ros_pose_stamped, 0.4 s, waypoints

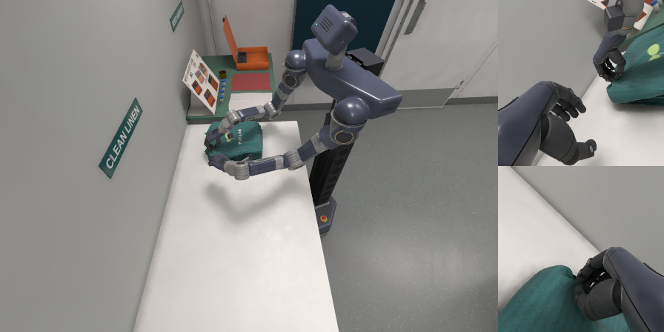R 560 -236 63, 13 -2 -99, 98 -16 14, 1, tips 17 47 117, 21 61 123, 4 65 123, -13 67 122, -28 69 110. L 563 -34 130, 18 -38 -91, -39 82 -42, 44, tips 15 -18 124, 21 -76 125, 4 -76 125, -13 -77 122, -28 -79 109. Base. Camera 626 716 1030, -17 -60 -78, -94 34 -5
right_pose: {position: {x: 0.5596, y: -0.2363, z: 0.0631}, orientation: {x: 0.762, y: 0.644, z: 0.045, w: 0.051}}
right_gripper: {position: 0.0009}
right_thumb: {thumb_x: 0.0174, thumb_y: 0.0467, thumb_z: 0.1174}
right_index: {index_x: 0.0207, index_y: 0.0605, index_z: 0.1229}
right_middle: {middle_x: 0.0038, middle_y: 0.0647, middle_z: 0.1232}
right_ring: {ring_x: -0.0125, ring_y: 0.0671, ring_z: 0.1216}
right_little: {little_x: -0.0279, little_y: 0.0693, little_z: 0.1096}
left_pose: {position: {x: 0.5629, y: -0.0343, z: 0.1304}, orientation: {x: -0.215, y: 0.953, z: -0.209, w: 0.047}}
left_gripper: {position: 0.0435}
left_thumb: {thumb_x: 0.0149, thumb_y: -0.0177, thumb_z: 0.1240}
left_index: {index_x: 0.0210, index_y: -0.0760, index_z: 0.1253}
left_middle: {middle_x: 0.0039, middle_y: -0.0763, middle_z: 0.1253}
left_ring: {ring_x: -0.0126, ring_y: -0.0772, ring_z: 0.1215}
left_little: {little_x: -0.0276, little_y: -0.0792, little_z: 0.1090}
base: {forward: 0.0000, left: 0.0000, turn_left: 0.000}

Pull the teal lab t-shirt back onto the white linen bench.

right_pose: {position: {x: 0.5553, y: -0.2361, z: 0.0629}, orientation: {x: 0.762, y: 0.644, z: 0.045, w: 0.052}}
right_gripper: {position: 0.0040}
right_thumb: {thumb_x: 0.0162, thumb_y: 0.0401, thumb_z: 0.1214}
right_index: {index_x: 0.0209, index_y: 0.0580, index_z: 0.1232}
right_middle: {middle_x: 0.0038, middle_y: 0.0612, middle_z: 0.1243}
right_ring: {ring_x: -0.0125, ring_y: 0.0601, ring_z: 0.1216}
right_little: {little_x: -0.0279, little_y: 0.0619, little_z: 0.1096}
left_pose: {position: {x: 0.5627, y: -0.0343, z: 0.1300}, orientation: {x: -0.222, y: 0.951, z: -0.209, w: 0.048}}
left_gripper: {position: 0.0434}
left_thumb: {thumb_x: 0.0149, thumb_y: -0.0176, thumb_z: 0.1240}
left_index: {index_x: 0.0210, index_y: -0.0757, index_z: 0.1253}
left_middle: {middle_x: 0.0038, middle_y: -0.0763, middle_z: 0.1253}
left_ring: {ring_x: -0.0126, ring_y: -0.0771, ring_z: 0.1215}
left_little: {little_x: -0.0275, little_y: -0.0799, little_z: 0.1090}
base: {forward: 0.0001, left: 0.0002, turn_left: 0.000}
